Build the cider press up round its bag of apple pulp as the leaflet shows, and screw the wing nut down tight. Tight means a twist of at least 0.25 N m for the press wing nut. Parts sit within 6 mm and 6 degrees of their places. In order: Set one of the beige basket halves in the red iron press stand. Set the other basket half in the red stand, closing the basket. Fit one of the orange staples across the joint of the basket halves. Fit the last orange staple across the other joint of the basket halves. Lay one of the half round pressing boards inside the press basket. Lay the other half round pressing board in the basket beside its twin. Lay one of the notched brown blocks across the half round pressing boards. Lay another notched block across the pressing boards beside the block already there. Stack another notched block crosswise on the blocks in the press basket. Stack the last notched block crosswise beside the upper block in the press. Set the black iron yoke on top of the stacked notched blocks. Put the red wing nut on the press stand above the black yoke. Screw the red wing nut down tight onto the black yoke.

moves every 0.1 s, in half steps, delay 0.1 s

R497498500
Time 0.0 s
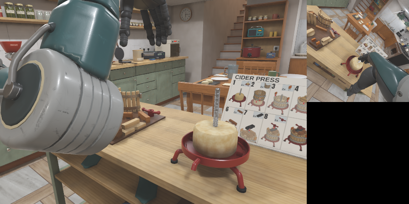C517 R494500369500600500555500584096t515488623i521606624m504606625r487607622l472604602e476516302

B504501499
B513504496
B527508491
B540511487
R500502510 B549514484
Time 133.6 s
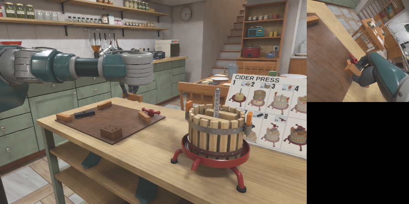C517 R470560498513599494550499587019t516529624i521564625m504563625r487560622l473559609e488518406

R573464420499540498500
R574464422500540500500
R572464423500540500500t499517495e482492433
R572464423497540500500
R574464422497540500500
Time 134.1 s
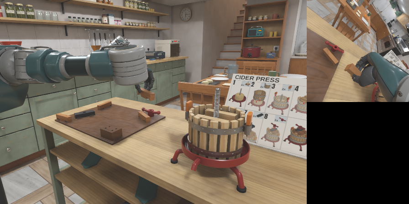C517 R489551478510599490577499564019t516529624i521564625m504563625r487560622l473559609e483514387

R574464422499540498500
R574464422499540498500
R574464422499540498500
R574464422499540498500e484502465
R573464420499540498500e486504475
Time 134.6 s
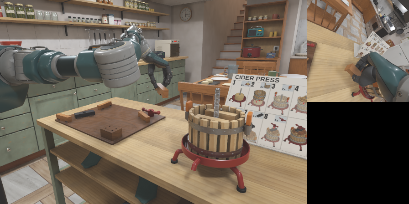C517 R509542458505599486595500532019t516529624i521564625m504563625r487560622l473559609e478512375

R572464423499538498500
R572464423499538498500
R574462422500540500500
R574464422498540501500
R574464422497540500500t498517495
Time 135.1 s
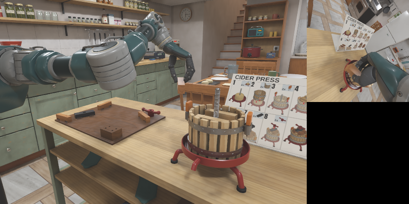C517 R528533437500599485600500497019t516529624i521564625m504563625r487560622l473559609e476512370

R572464423499540498500
R572464423499540498500
R572464423499538498500e516504528
R572466426498538497500
R567476432499536498500
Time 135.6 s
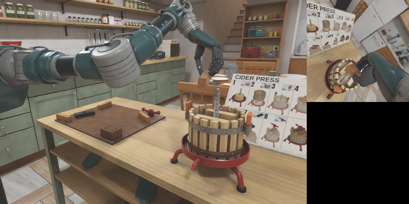C517 R548524417494599486593500463019t515529624i521563625m504563626r487560622l473559609e478511374

R558488441497532500500
R547502449497526500500
R537518459498520497500
R527532470498516497500
R517546480499510498500
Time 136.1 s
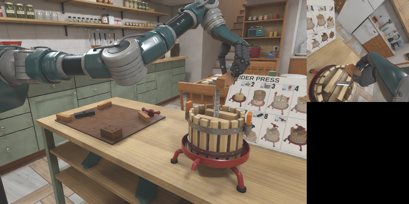C517 R561525404491599487581500441019t514529624i521563625m504563626r487560622l473559609e481511382

R509558488499506498500
R502562493
R497554500
R496536501
R496520501
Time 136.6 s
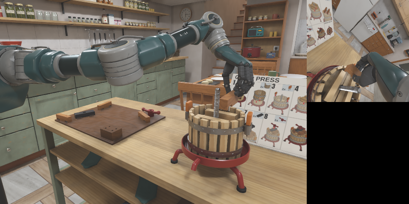C517 R563539401490599486579499438019t514529624i521563625m504563626r487560622l473559609e480511378

hold
hold
hold
R498498501t500517495i500491498m500492497
hold
R495502504497498502500
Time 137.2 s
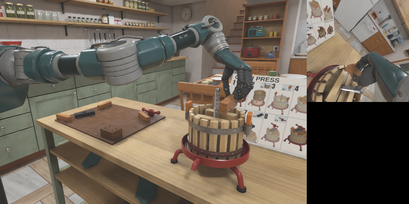C517 R563541401491599486579499438019t514529624i521563625m504563626r487560621l473559609e479511377

R492506506492498506500
R490514510487496510500
R488520511486496508500
R489528508489498506500
R492532503495500504500
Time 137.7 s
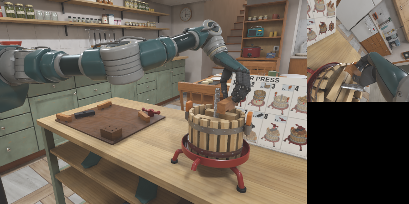C517 R562544403486597479580499440019t515529624i521563626m503563626r487560621l473559609e480511379

R497530500
R500526497
R498518497
R499512498
R497504500
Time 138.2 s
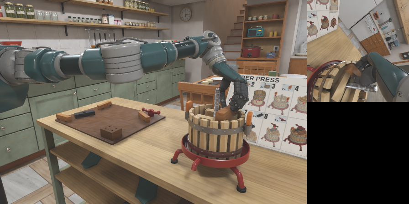C517 R562551403484596477580499440019t515529624i521563626m503563626r487559621l473559609e480511379

hold
hold
R497500500
Rt501513496i500493498m501494497
Rt500504499i500498499m500498499
Rt500499500i500501500m500501500r500501500l500501500
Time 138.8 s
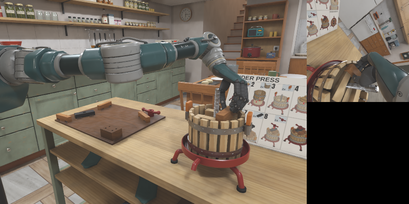C517 R562552403484596477580499440019t515529624i521563626m503563626r487559621l473559609e480511379

Rt500499500i500502500m500502500r500502500l500502500
Rt500499500i500502500m500502500r500503500l500503500
Rt500498500i500502500m500502500r500504500l500503500
Rt500495500i500505500m500506500r500507500l500507500
Rt500497500i500504500m500505500r500508500l500509500
Rt500499500i500502500m501503500
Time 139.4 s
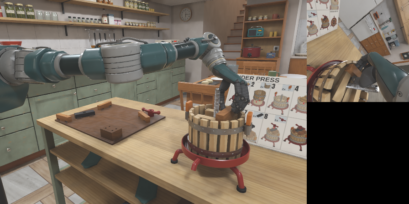C517 R562552403484596477580499440030t515524625i521569626m503568626r487565621l473566609e480511379

Rr500503501
R497494500
R497476500m500499500
R496454501
R496430508
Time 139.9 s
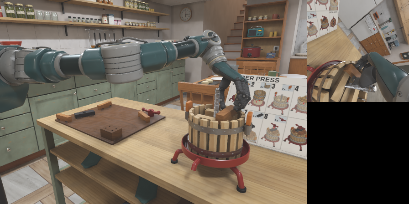C517 R562549403484596477580499440031t515524625i521570626m504569626r487570622l473571609e480511379

R493418518
R490428533502498499500
R485446549t500498500i500502500m500503500r500502500l500503500
R481470567502498499500t500496500i500504500m500504500r500504500l500505500
R475490584503498498500
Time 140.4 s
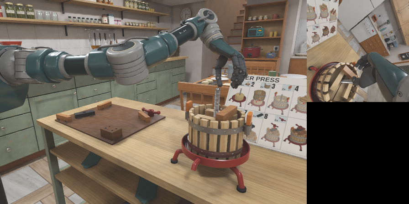C517 R560533411485596478581499441033t514523625i521571626m504571626r487571622l473573609e483512386

R472508596505498496500
R471518602505498496500
R473522600505498496500
R474522592
R473520590504498499500
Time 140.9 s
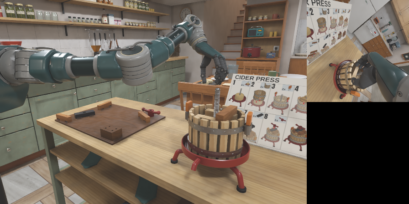C517 R554536436489598481582498442038t514520625i521574626m504573626r487574622l473576609e486515397

R472520599506498498500
R471520604506498495500
R471520607506498495500
R471522607505498496500
R471522607506498498500
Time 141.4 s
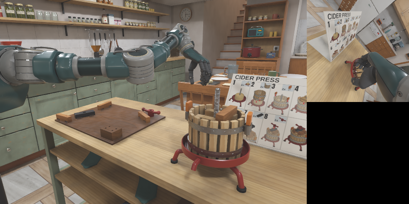C517 R547542462492599485583499444038t514520625i521574626m504573626r487574622l473576609e488517412

R469522606506498498500
R468522604505498496500
R467522602506498495500e490484573
R463522601506496495500e486482568
R458520594506498495500e482492569
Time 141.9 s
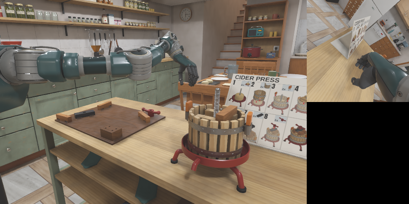C517 R540548490494599489584499445038t514520625i521574626m504573626r487574622l473576609e486518433

R453524591506498498500
R447520585506498498500
R440522580505496496500
R435522574506498495500
R432522569508498497500
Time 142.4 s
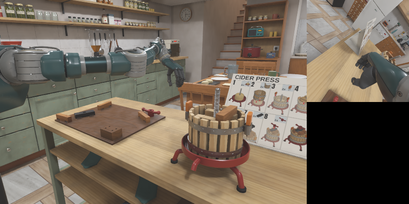C517 R527554513498600494585499447038t514520625i521574626m504573626r487574622l473576609e481518449

R425522564506498498500
R419522559505498496500
R414522555505498496500e476514535
R407522550506496498500e478514531
R403522543506496498500e481500532
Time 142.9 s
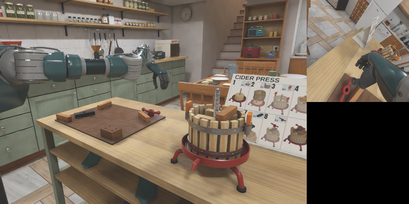C517 R507560529501600499586499448038t514520625i521574626m504573626r487574622l473576609e475522459

R397522540506498498500e480494530
R395520537506498498500e478488534
R391522535506498498500e475490534
R390522533506498498500e470492540
R390522533506498498500e466494541
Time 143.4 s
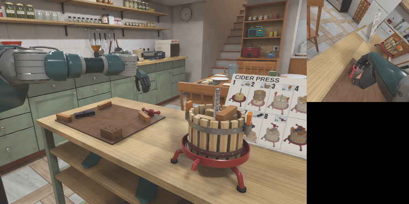C517 R480566540503600504587499450038t514520625i521574626m504573626r487574622l473576609e470521467

R391522532506498498500e459502546
R391522532505498496500e453502548
R390524533503498498500e448504547
R391522535506496498500e443492551
R390522533e436480551
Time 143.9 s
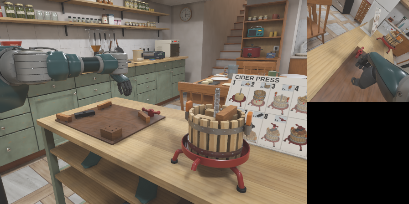C517 R453573549506599509588499452038t514520625i521574626m504573626r487574622l473576609e459521478

R391522532506498498500e430472550
R391522532506498498500e425488547
R392520533506498498500e420506543
R400524530506498498500
R412528526
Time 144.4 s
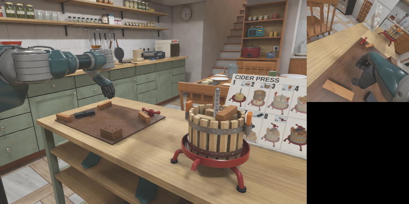C517 R425579558507599514589500454038t514520625i521574626m504573626r487574622l473576609e441518491

R438526517503498498500
R466522508
R487514502
hold
hold
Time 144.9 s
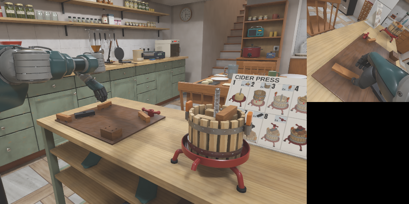C517 R414584561508598516589500454038t514520625i521574626m504573626r487574622l473576609e429522495

hold
hold
hold
R499498496
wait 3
R494510499
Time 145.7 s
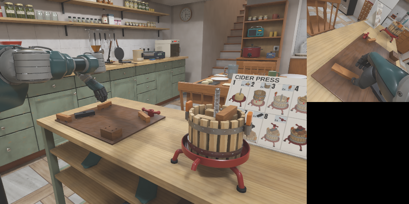C517 R414584561508598516589500455038t514520625i521574626m504573626r487574622l473576609e429522495

R490522500500502500500t501502500i500499500m500499500r500498500l499498500
R488534501i500498500m500498500
R491540502500504500500
R496536501t500501500
R497524500
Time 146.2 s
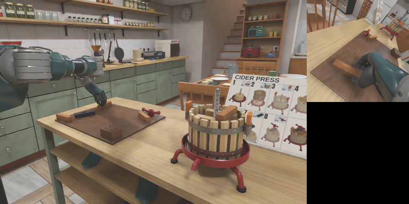C517 R413592562508598515588500453035t515522625i521572626m504571626r487572622l472574609e426526496

hold
hold
R499498498
Rt500505500i500494500m500494500r500494500l500494500
hold
Rt500505500i500494500m500494500r500494500l500495500
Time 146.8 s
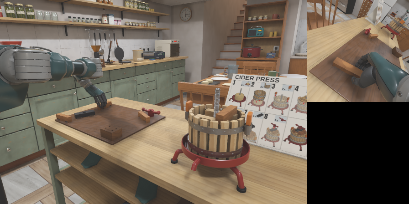C517 R413594562508598516588500453032t515523625i521570626m504570626r487570622l472573609e425528496

Rt500505500i500494500m500494500r500494500l500495500
Rt500505500i500494500m500494500r500494500l500495500
Rt500501499i500498499m500499499r500494500l500494500
Rt500509497i499496498m500499498r500498499l500495500
Rt501516495i499494497m500498498r500497499
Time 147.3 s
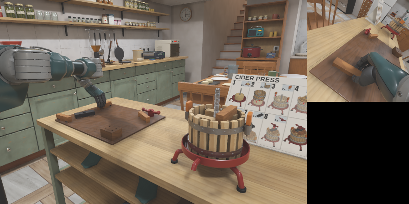C517 R413594562508598516588500453021t515527625i521563626m504562626r487561622l472563609e425528496

Rt501519494i499492497m500496498
Ri500491498m500496499
R498486497t500516496r501497499
R499466496i500490497
R513448490e523466498
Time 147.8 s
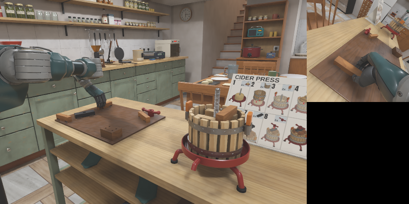C517 R413593562508598515588500453019t516529624i521564626m504563625r487561622l472560609e425528496

R535442476t500516495
R558446461
R580458450500502500500
R591468444
R593470440
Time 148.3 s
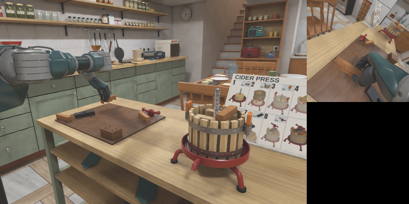C517 R424581555509598516588500452019t516529624i521564625m504562625r487561622l472560609e441520491

R590472440499502498500
R591472441499504498500
R592472443
R594472442
R593474440500502500500
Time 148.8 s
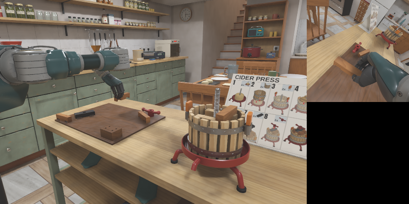C517 R449574540509598516587500451019t516529624i521564625m504563625r487561622l472560609e463516475

R593472440t499516495
R591472441500502500500
R590472440e536418428
R586472438499504498500e530416427
R587466432
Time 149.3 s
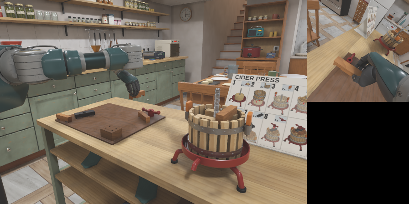C517 R473568525509598515587500450019t516529624i521564625m504563625r487561622l472560609e478510455

R582472426
R577474427498502501500
R571472424
R567470422500502500500
R561472419500502497500
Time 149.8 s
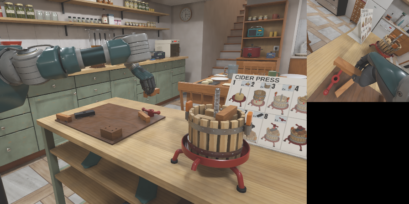C517 R495560507509598515585500448019t516529624i521564625m504563625r487561622l472560609e485505432

R558472414500504497500
R553472410
R549472408500502500500t498516495
R545474406
R542472403500502500500
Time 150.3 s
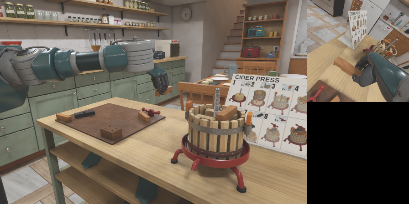C517 R510553485510598515584500446019t516529624i521564625m504563625r487561622l472560609e488510408

R539472398
R533472395499504498500
R531474394
R531472394e470548427
R532472393500502500500
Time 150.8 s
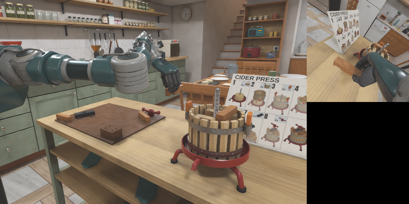C517 R520546459510598514583499445019t515529624i521563625m504563625r487561622l472560609e483520386

R532474393e465532434
R532474393499504498500e463506430
R532472393e460490430
R531470394e458482434
R531470394500502500500e454472432
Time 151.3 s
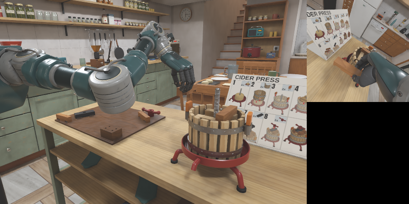C517 R529540432510598514582499443019t515529624i521563625m504563625r487561622l472560609e474526368

R530474397e452460436
R529480406499502498500e453464445
R522498426
R511522454499502498500
R504534479500502500500
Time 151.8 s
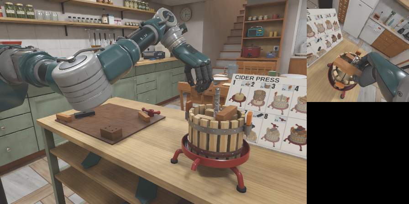C517 R537535407511598514582499442019t515529624i521563625m504563625r487561622l472560609e462519354

R501530494
R498518501
R498508501
hold
hold
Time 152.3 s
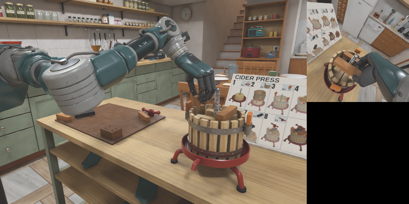C517 R538541404510598514581499442019t515529624i521563625m504563625r487561622l472560609e460520351

hold
hold
R498498504
hold
R498498504
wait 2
